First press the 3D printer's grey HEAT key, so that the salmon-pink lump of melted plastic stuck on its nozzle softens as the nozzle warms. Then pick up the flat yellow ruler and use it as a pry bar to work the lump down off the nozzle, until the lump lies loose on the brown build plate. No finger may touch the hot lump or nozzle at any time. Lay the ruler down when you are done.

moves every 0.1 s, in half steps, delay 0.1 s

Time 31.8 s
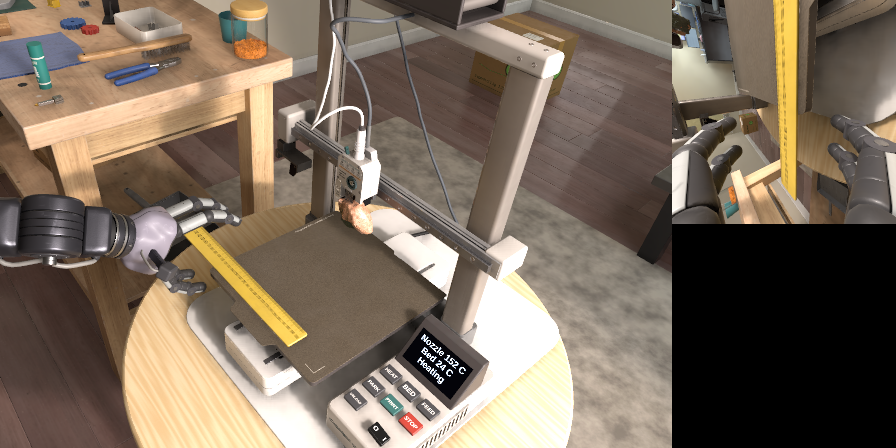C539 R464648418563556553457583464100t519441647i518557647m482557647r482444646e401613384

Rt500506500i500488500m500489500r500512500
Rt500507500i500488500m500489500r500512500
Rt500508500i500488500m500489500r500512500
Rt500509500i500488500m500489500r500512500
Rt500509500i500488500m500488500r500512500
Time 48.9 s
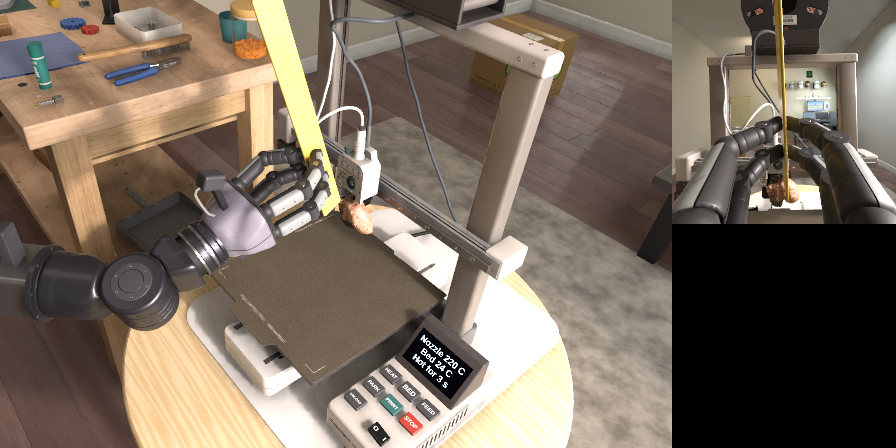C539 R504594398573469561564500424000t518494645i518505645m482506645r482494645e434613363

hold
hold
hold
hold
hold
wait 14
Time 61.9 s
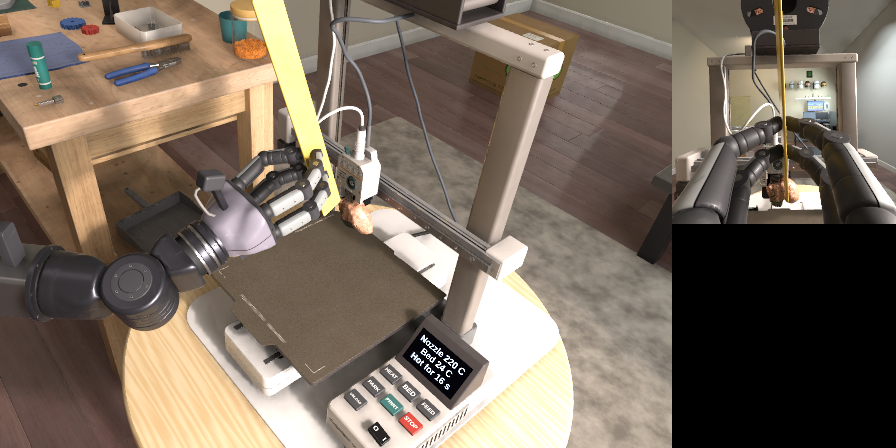C539 R504594398573469561564500424000t519494645i518505645m482506645r482494645e434613363

hold
hold
hold
hold
hold
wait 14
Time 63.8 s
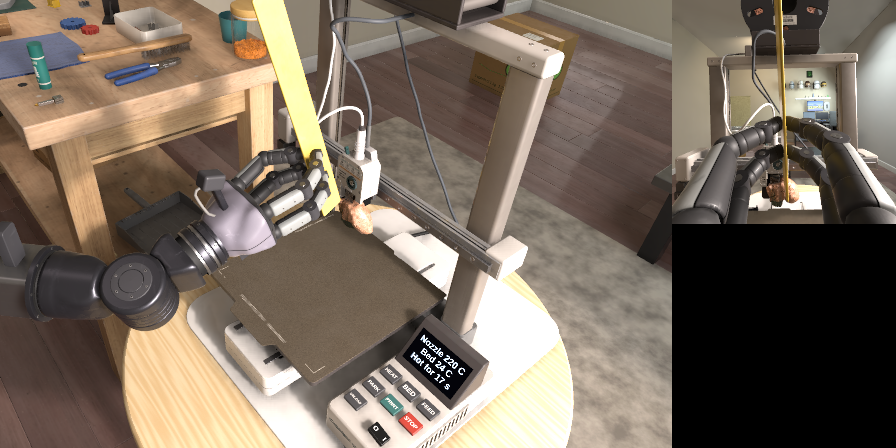C539 R504594398573469561564500424000t519494645i518505645m482506645r482494645e434613363

hold
hold
hold
hold
hold
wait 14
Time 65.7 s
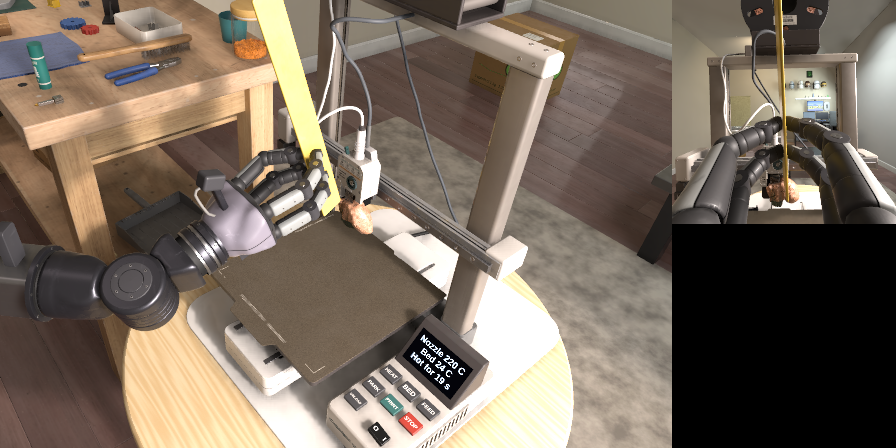C539 R504594398573469561564500424000t519494645i518505645m482506645r482494645e434613363

hold
hold
hold
hold
hold
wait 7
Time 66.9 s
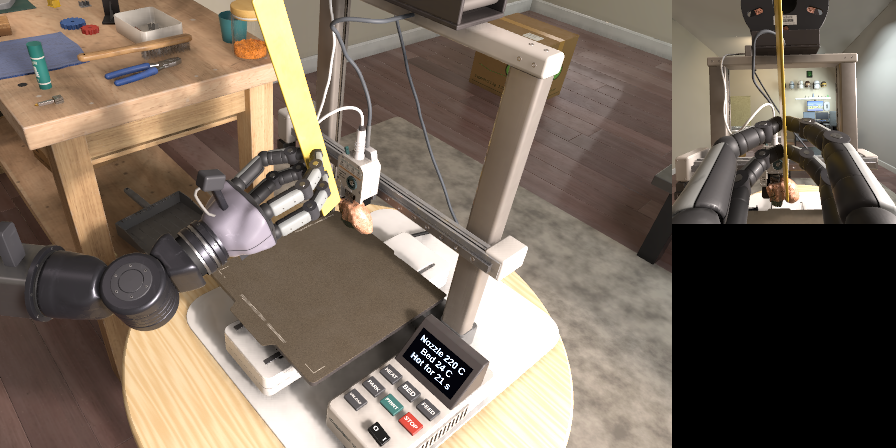C539 R504594398573469561564500424000t519494645i518505645m482506645r482494645e434613363

hold
hold
hold
hold
hold
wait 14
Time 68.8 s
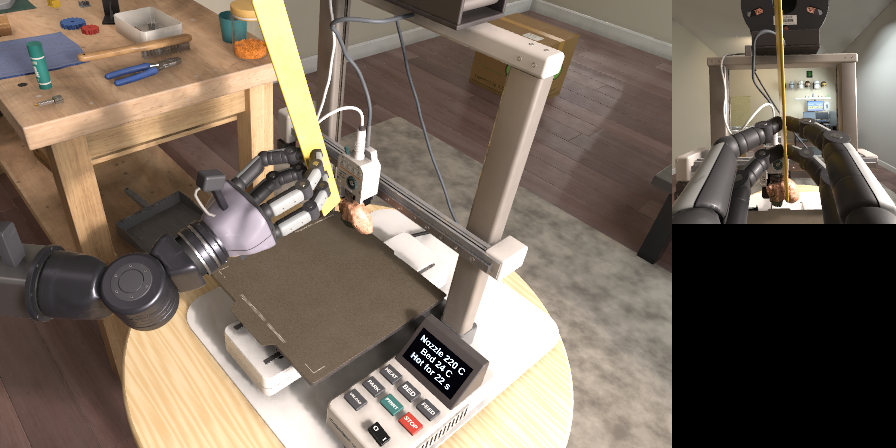C539 R504594398573469561564500424000t519494645i518505645m482506645r482494645e434613363

hold
hold
hold
hold
hold
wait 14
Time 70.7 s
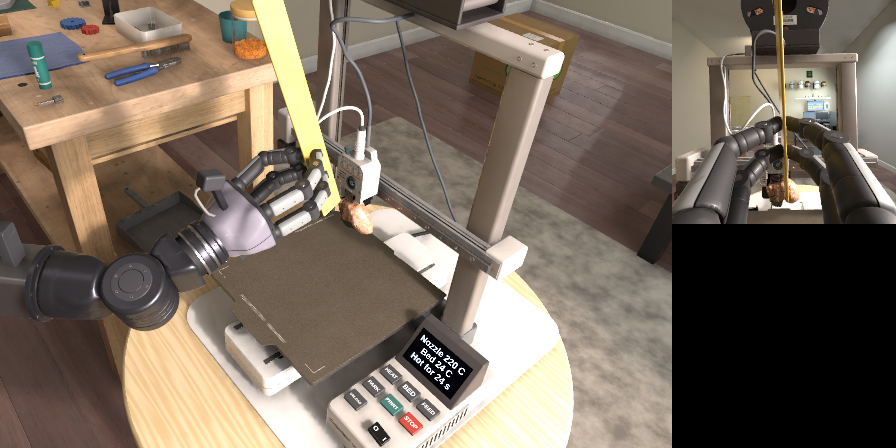C539 R504594398573469561564500424000t519494645i518505645m482506645r482494645e434613363

hold
hold
hold
hold
hold
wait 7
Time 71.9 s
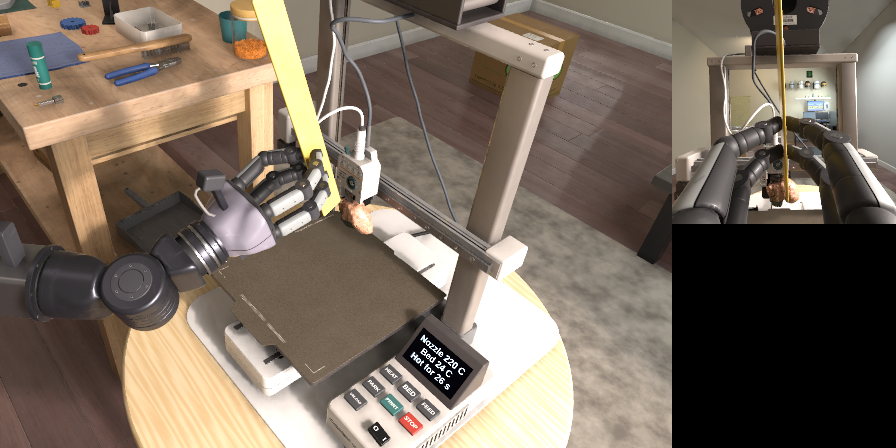C539 R504594398573469561564500424000t519494645i518505645m482506645r482494645e434613363

hold
hold
hold
hold
hold
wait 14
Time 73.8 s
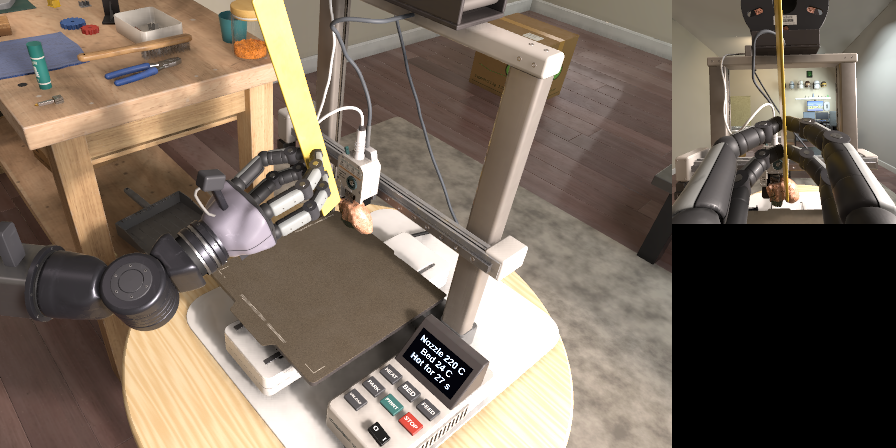C539 R504594398573469561564500424000t519494645i518505645m482506645r482494645e434613363

hold
hold
hold
hold
hold
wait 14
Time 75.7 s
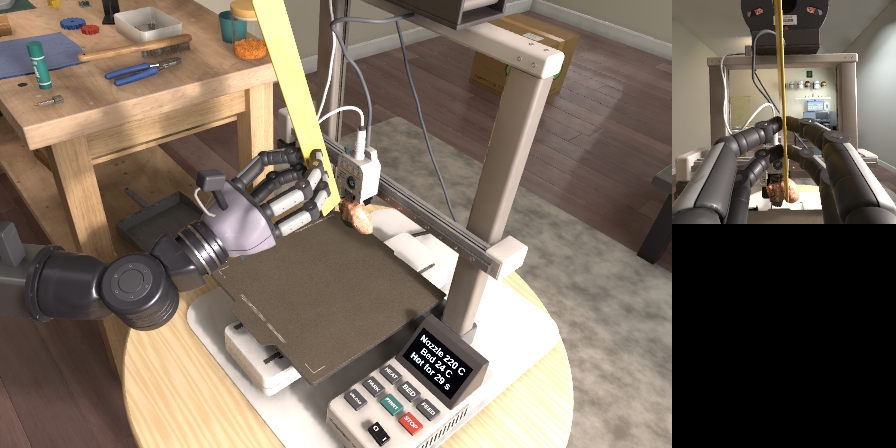C539 R504594398573469561564500424000t519494645i518505645m482506645r482494645e434613363

hold
hold
hold
hold
hold
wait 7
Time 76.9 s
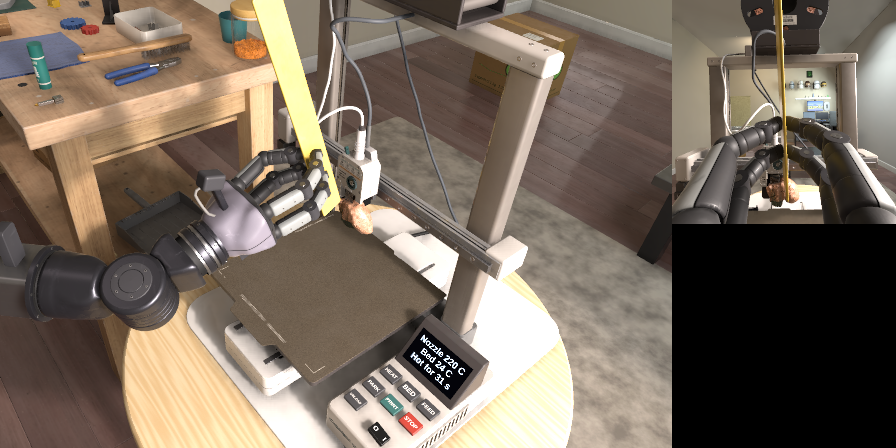C539 R504594398573469561564500424000t519494645i518505645m482506645r482494645e434613363

hold
hold
hold
hold
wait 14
Rm500454458r500545462
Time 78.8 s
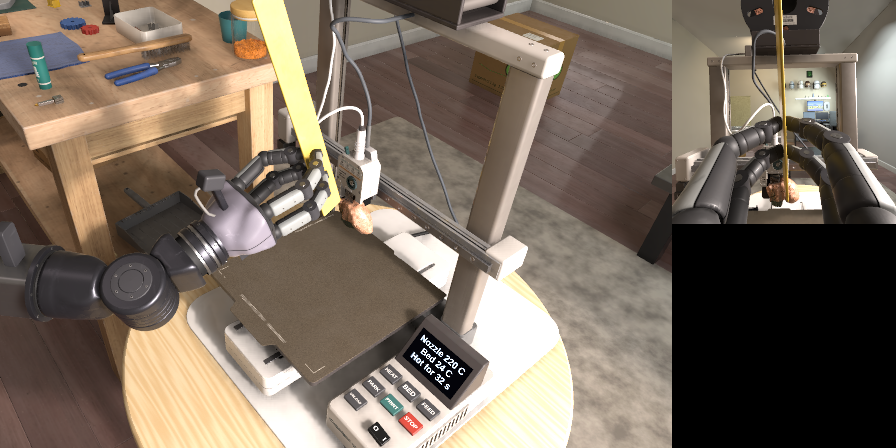C539 R504594398573469561564500424000t519494645i518505645m482506645r482494645e434613363

hold
hold
hold
hold
hold
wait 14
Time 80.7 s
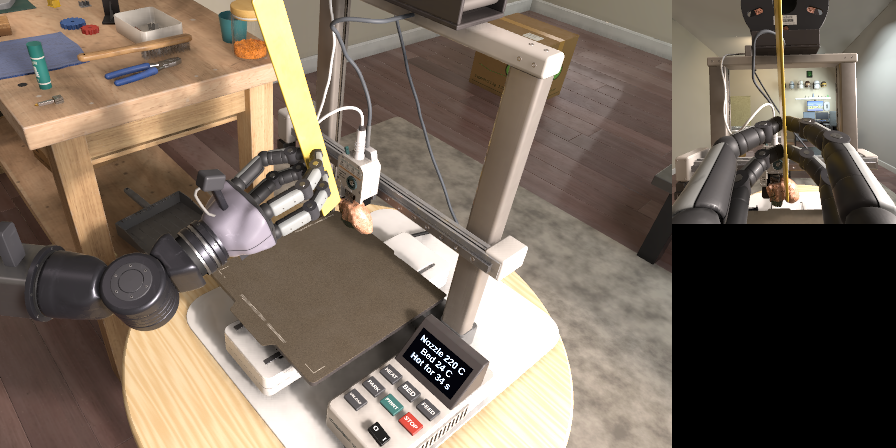C539 R504594398573469561564500424000t519494645i518505645m482506645r482494645e434613363

hold
hold
hold
hold
hold
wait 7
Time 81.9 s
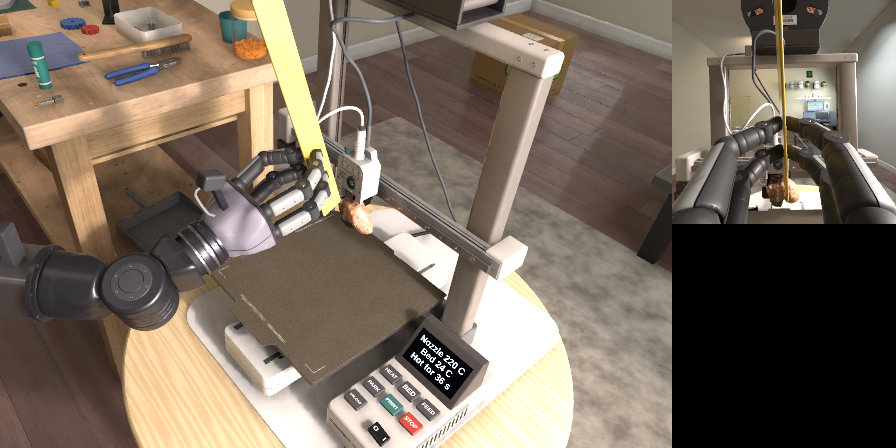C539 R504594398573469561564500424000t519494645i518505645m482506645r482494645e434613363

hold
hold
hold
hold
hold
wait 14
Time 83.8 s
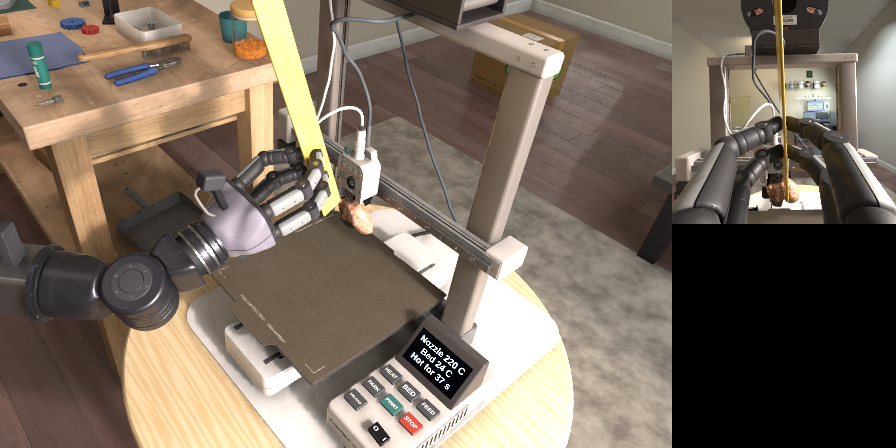C539 R504594398573469561564500424000t519494645i518505645m482506645r482494645e434613363

hold
hold
hold
hold
hold
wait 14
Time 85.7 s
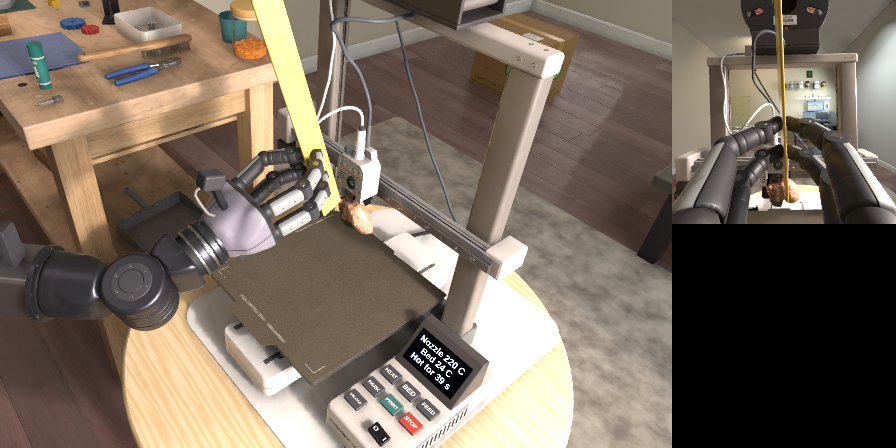C539 R504594398573469561564500424000t519494645i518505645m482506645r482494645e434613363

hold
hold
hold
hold
hold
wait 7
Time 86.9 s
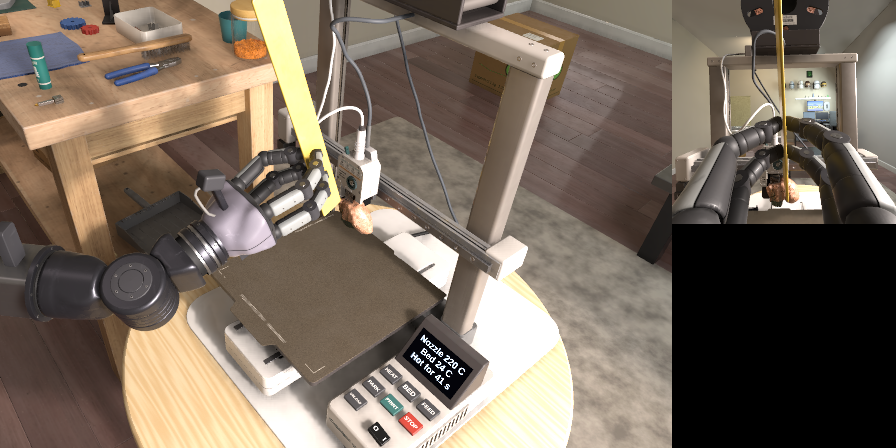C539 R504594398573469561564500424000t519494645i518505645m482506645r482494645e434613363

hold
hold
hold
hold
hold
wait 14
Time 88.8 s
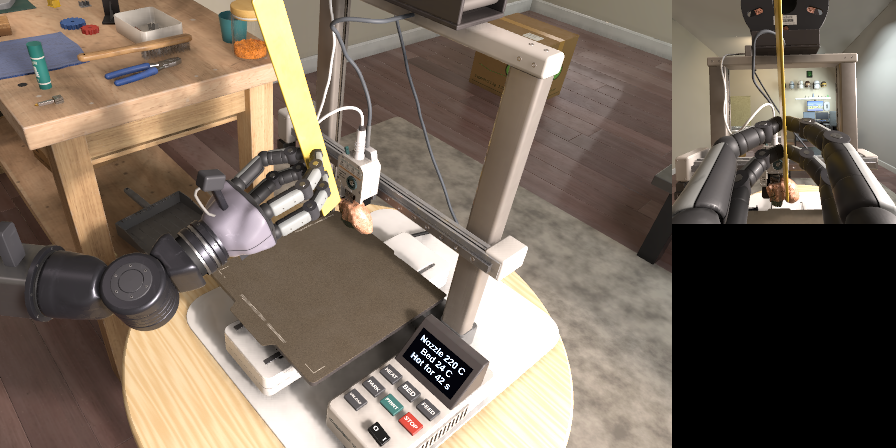C539 R504594398573469561564500424000t519494645i518505645m482506645r482494645e434613363

hold
hold
hold
hold
hold
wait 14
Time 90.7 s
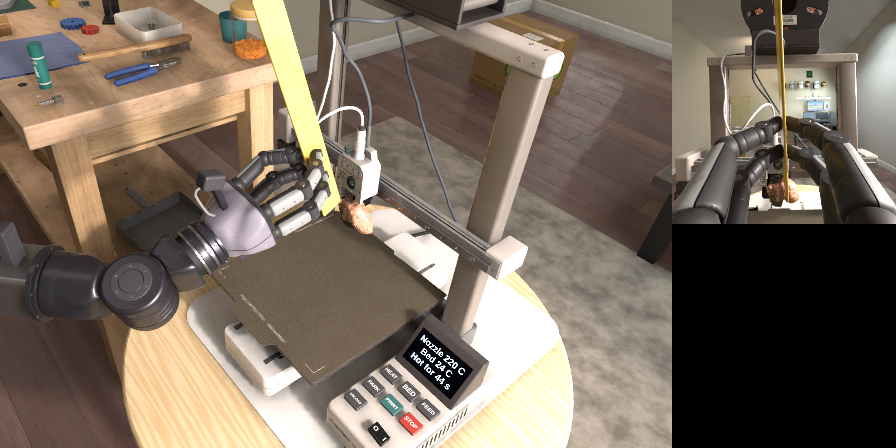C539 R504594398573469561564500424000t519494645i518505645m482506645r482494645e434613363

hold
hold
hold
hold
hold
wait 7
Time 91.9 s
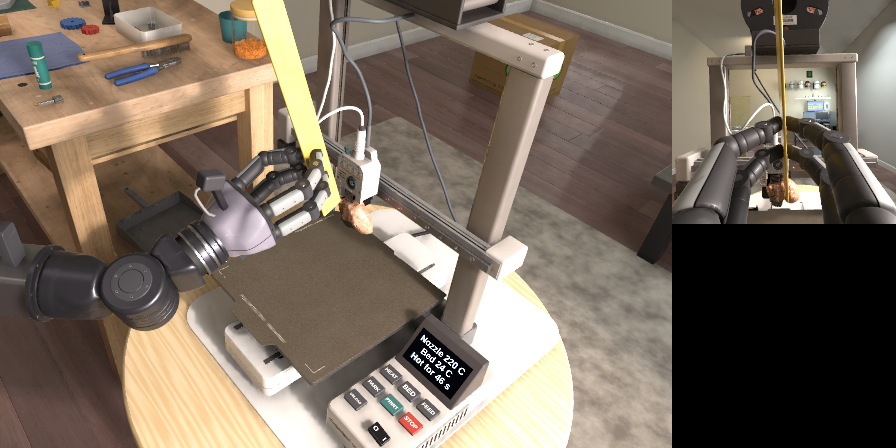C539 R504594398573469561564500424000t519494645i518505645m482506645r482494645e434613363

hold
hold
hold
hold
hold
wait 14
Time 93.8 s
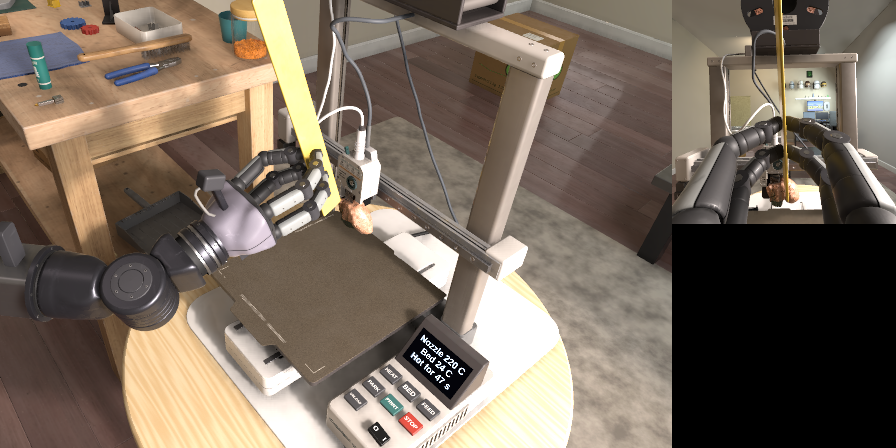C539 R504594398573469561564500424000t519494645i518505645m482506645r482494645e434613363

hold
hold
hold
hold
hold
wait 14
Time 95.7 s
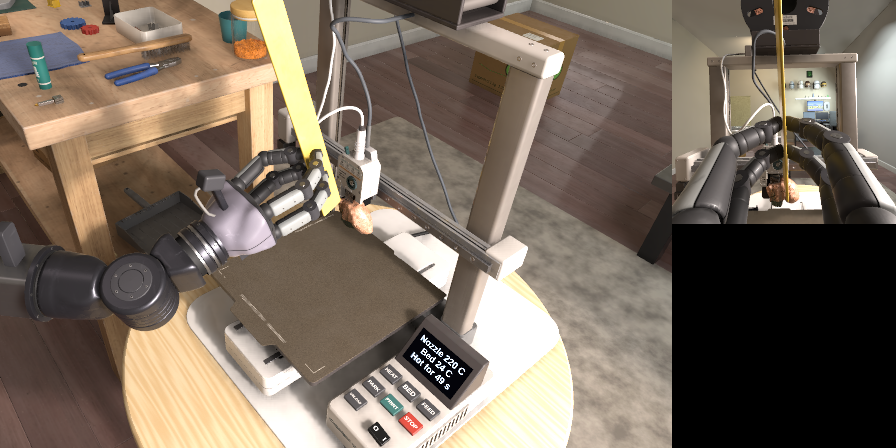C539 R504594398573469561564500424000t519494645i518505645m482506645r482494645e434613363

hold
hold
hold
hold
hold
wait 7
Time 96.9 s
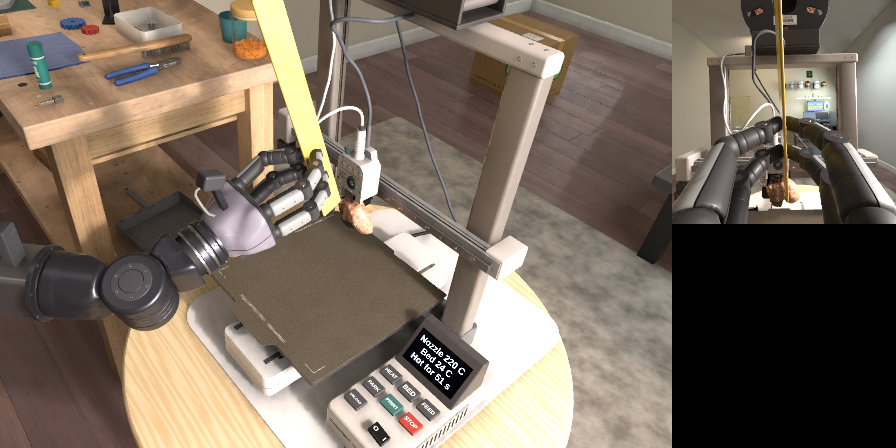C539 R504594398573469561564500424000t519494645i518505645m482506645r482494645e434613363

hold
hold
hold
hold
hold
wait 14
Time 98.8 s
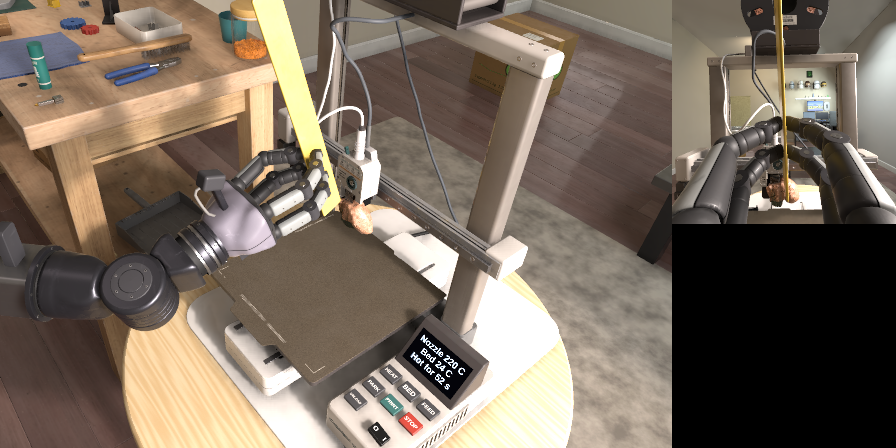C539 R504594398573469561564500424000t519494645i518505645m482506645r482494645e434613363

hold
hold
hold
hold
hold
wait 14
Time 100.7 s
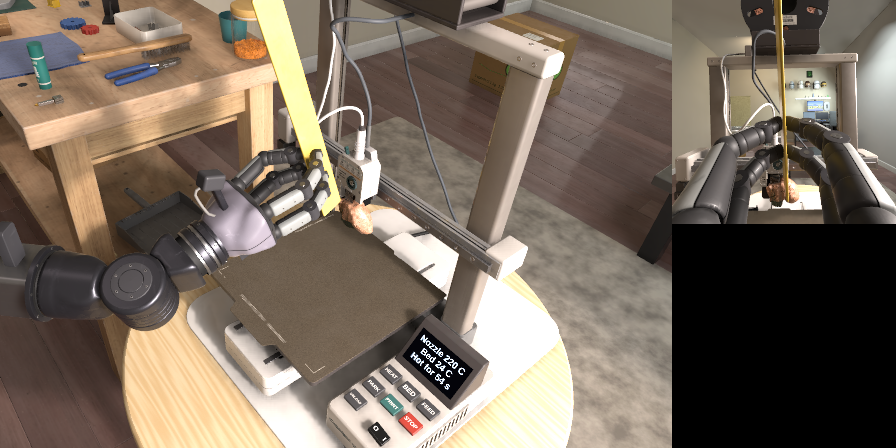C539 R504594398573469561564500424000t519494645i518505645m482506645r482494645e434613363

hold
hold
hold
hold
hold
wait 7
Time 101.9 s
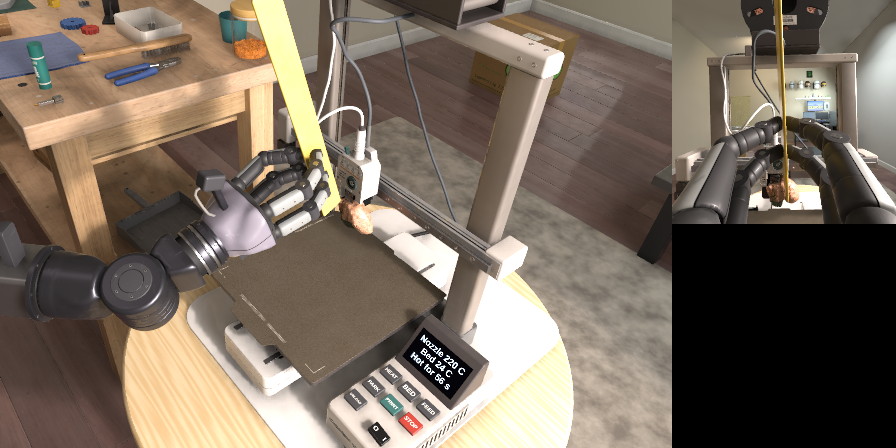C539 R504594398573469561564500424000t519494645i518505645m482506645r482494645e434613363

hold
hold
hold
hold
hold
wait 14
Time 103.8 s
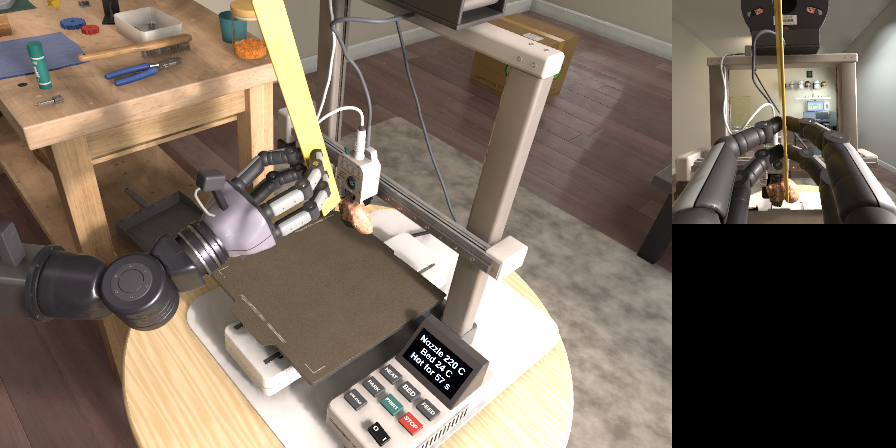C539 R504594398573469561564500424000t519494645i518505645m482506645r482494645e434613363

hold
hold
hold
hold
hold
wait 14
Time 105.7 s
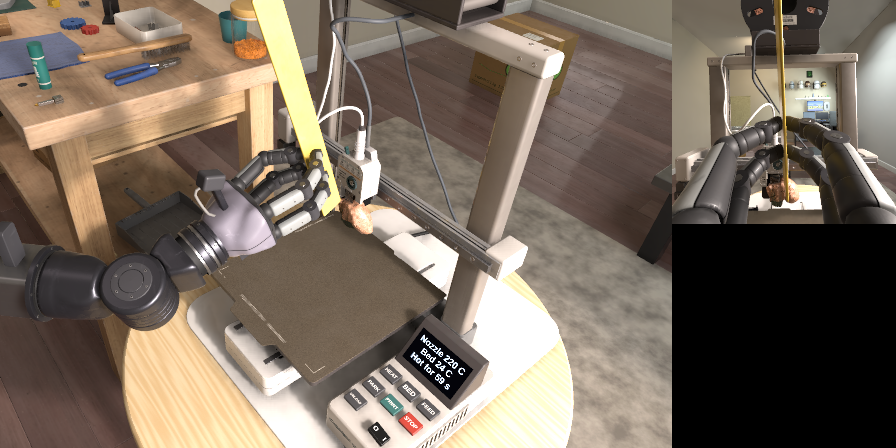C539 R504594398573469561564500424000t519494645i518505645m482506645r482494645e434613363

hold
hold
hold
hold
hold
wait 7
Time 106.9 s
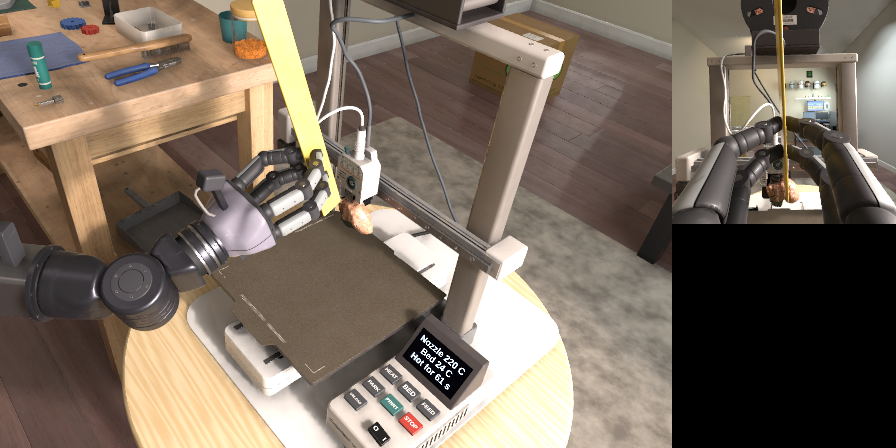C539 R504594398573469561564500424000t519494645i518505645m482506645r482494645e434613363

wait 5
R510502508499500501500
R519504515
R525506518497500503500
R525506518497500503500
R520510517497500506500
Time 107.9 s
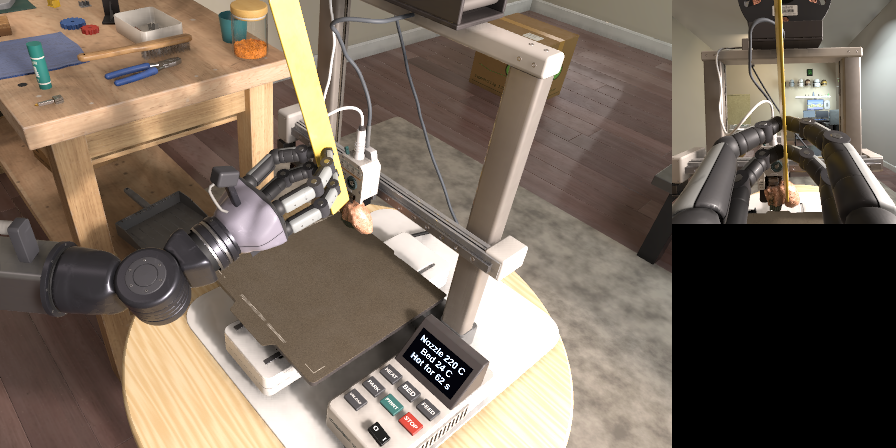C539 R508595402573471562564500424000t519494645i518505645m482506645r482494645e438613365

R518514514495500507500
R511512509
R507510505496500504500
R501508501
R501508501497500503500
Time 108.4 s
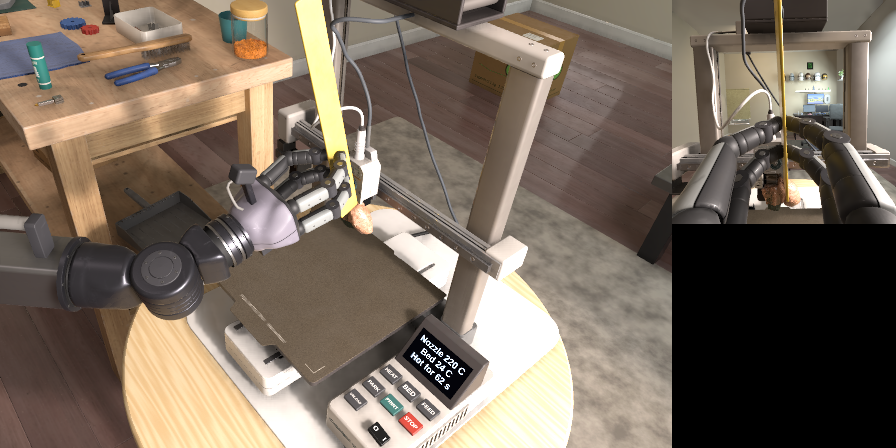C539 R511598404574475562565500424000t519494645i518505645m482506645r482494645e440613367

R503510503497500503500
R504512504496500504500i499455462m500454459r499545461
R506514503496500504500
R507516505494500505500t500533476i500455460m500455460r500546459
R503508503
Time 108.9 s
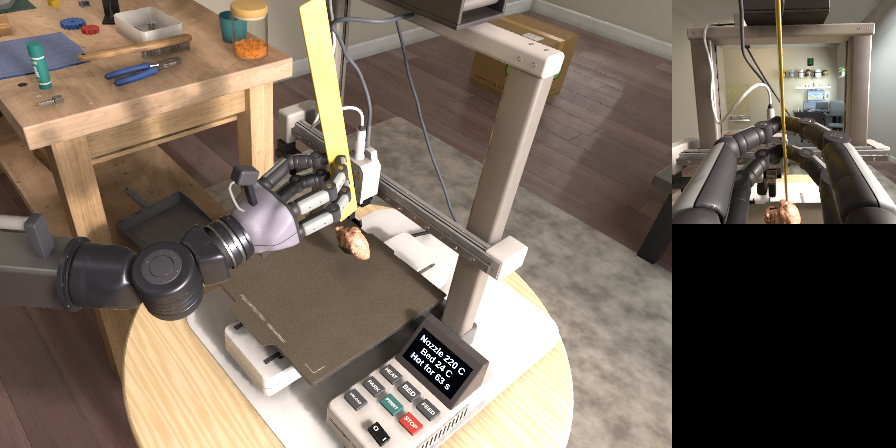C539 R511600404575479563564500424000t519494645i518505645m482506645r482494646e440613367

R501506501498500504500
hold
hold
hold
hold
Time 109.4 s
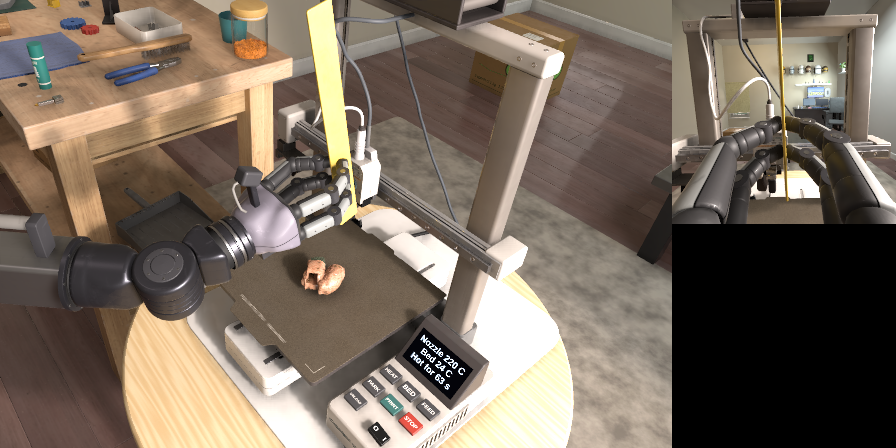C539 R512601404575480563564500424000t519494645i518505645m482506645r482494645e440613367

hold
hold
hold
hold
R473500479
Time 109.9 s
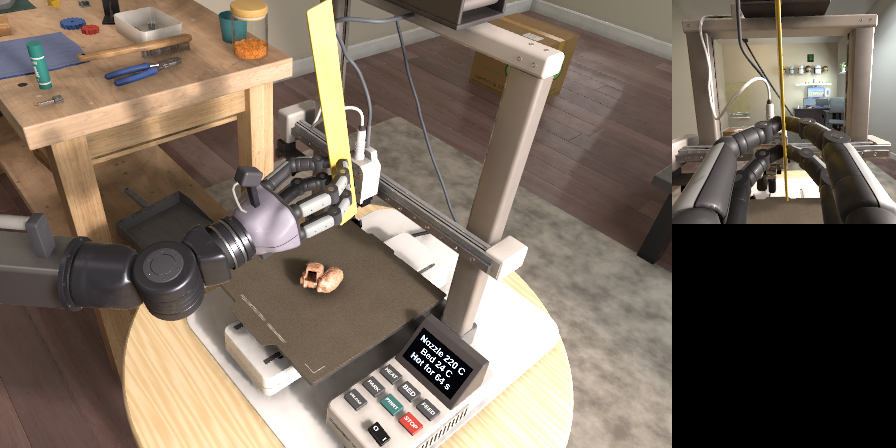C539 R512601404575480563564500424000t519494645i518505645m482506645r482494645e440613367

R449502462500500503500
R441510480510496517500
R455522513520492534500
R460530531524490541500
R459530532525490542500
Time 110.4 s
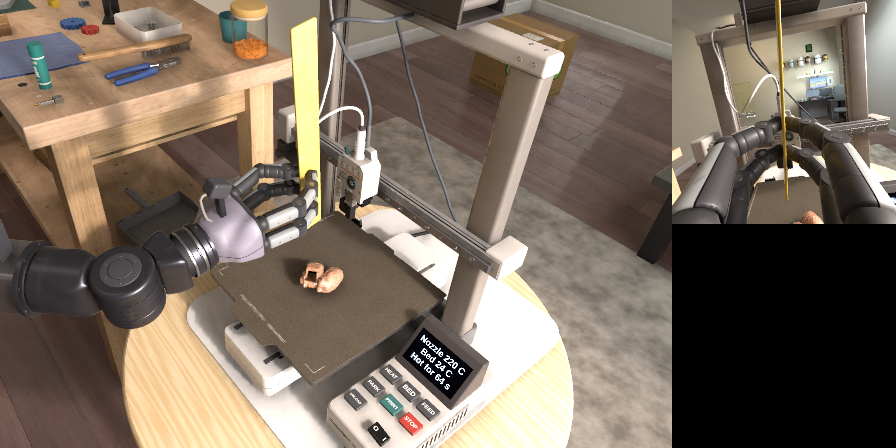C539 R501604402575486564566517427000t519494645i518505645m482506645r482494645e430613364

R457532531528492542500
R459532529528496542500
R458532528528496545500
R458530525526498544500
R456532523526500544500
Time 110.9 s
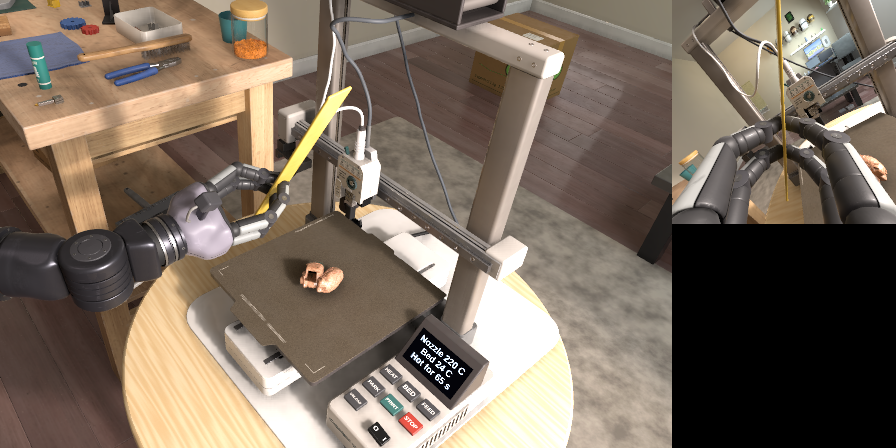C539 R490612410575499567555558440000t519494645i518505645m482506645r482494645e420613369

R455530522526502544500
R457530521526502544500
R455530519526504544500
R455530516526506544500
R454528515526508544500
